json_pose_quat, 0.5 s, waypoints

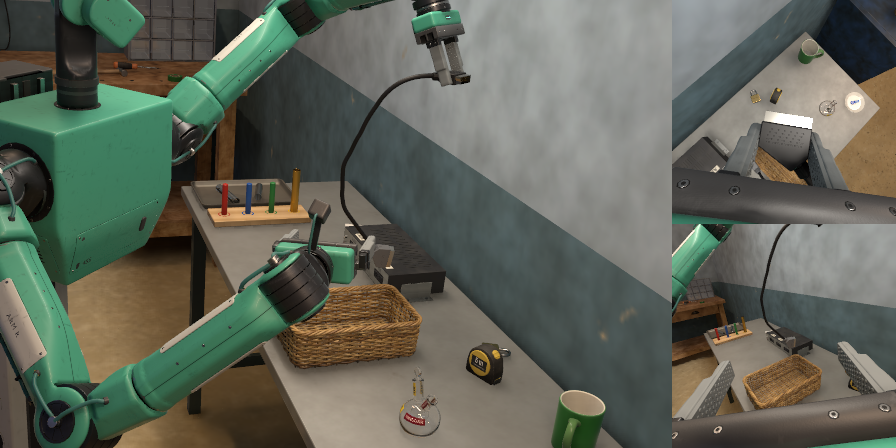R 601 -57 1189, -20 98 -7, 97 21 9, 110. L 633 358 1384, 44 -9 -89, -15 -99 2, 47. Camera 1067 -1134 1689, -37 85 -37, 90 43 9
{"right": {"position": [0.601, -0.057, 1.189], "rotation": [0.508, -0.436, -0.588, -0.455], "gripper": 0.110}, "left": {"position": [0.633, 0.358, 1.384], "rotation": [0.028, 0.970, -0.071, 0.231], "gripper": 0.047}}

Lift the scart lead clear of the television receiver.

{"right": {"position": [0.601, -0.059, 1.189], "rotation": [0.507, -0.435, -0.588, -0.456]}, "left": {"position": [0.690, 0.303, 1.380], "rotation": [0.007, 0.971, 0.020, 0.237], "gripper": 0.038}}
